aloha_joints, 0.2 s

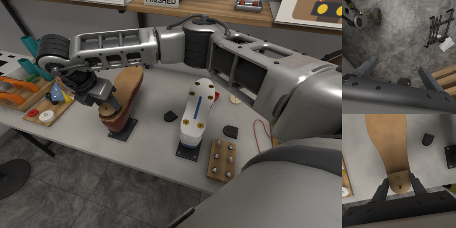R joints 82 12 -88 82 -113 98 119, 498 -46 946, 19 -23 -96, -76 -65 0, 55. L joints 32 121 -72 113 105 -49 -8, 199 538 918, 0 0 -100, 0 100 0, 110. Torso joints 437. Base. Head -32 50. Camera 106 -40 1305, 54 -33 -77, -52 -85 0
[0.562, 2.112, -1.251, 1.979, 1.828, -0.862, -0.143, 1.00, 1.430, 0.203, -1.530, 1.433, -1.970, 1.714, 2.069, 0.50, 0.437, 0.000, 0.000, 0.000, -0.550, 0.879]

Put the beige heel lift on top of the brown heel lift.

[0.563, 2.112, -1.251, 1.979, 1.828, -0.862, -0.143, 1.00, 1.418, 0.203, -1.537, 1.429, -1.981, 1.702, 2.071, 0.41, 0.437, 0.000, 0.000, 0.000, -0.549, 0.879]
